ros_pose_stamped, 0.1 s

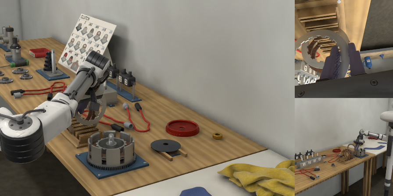R 646 151 129, -22 53 -82, -91 -41 -2, 17. Base. Camera 541 -1226 648, 22 92 -33, 97 -23 1
pose: {position: {x: 0.6456, y: 0.1506, z: 0.1285}, orientation: {x: -0.803, y: 0.514, z: 0.248, w: 0.173}}
gripper: {position: 0.0169}
base: {forward: 0.0000, left: 0.0000, turn_left: 0.000}

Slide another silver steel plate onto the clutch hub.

pose: {position: {x: 0.6640, y: 0.1178, z: 0.1345}, orientation: {x: -0.873, y: 0.416, z: 0.128, w: 0.221}}
gripper: {position: 0.0078}
base: {forward: 0.0001, left: 0.0003, turn_left: 0.000}
